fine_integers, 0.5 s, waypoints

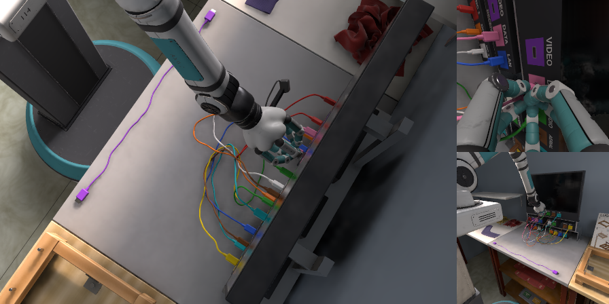R 753 40 236, 73 10 -67, 41 -85 33, 7, tips 0 -19 144, -1 -5 135, 5 4 140, -6 7 141, -17 1 143. Base. Camera 748 -245 1274, -11 19 -98, 85 53 1
75251,3972,23570,26377,8020,12066,742,0,-1942,14447,-148,-466,13454,516,435,13977,-585,679,14078,-1689,135,14275,0,0,0

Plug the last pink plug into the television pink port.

75752,4113,23613,25882,8231,11807,0,0,34,13177,-714,247,12946,-586,-783,12745,536,-698,12784,801,-665,12784,1,-1,-1
